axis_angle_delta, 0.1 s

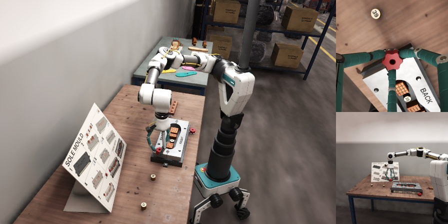R 552 189 108, 0 0 -100, -3 -100 0, 30, tips 0 -21 199, 18 11 199, -19 11 200. Base. Camera 876 993 900, -34 -77 -55, -93 36 7

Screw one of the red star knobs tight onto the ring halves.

position: -3.6 -1.6 0.3; rotation: 0.00 0.00 1.00 18.5; gripper: 1.5; thumb: 0.0 1.6 -0.5; index: -2.2 -1.1 -0.8; middle: 2.2 -1.3 -0.9
base: 0.0 0.0 0.0
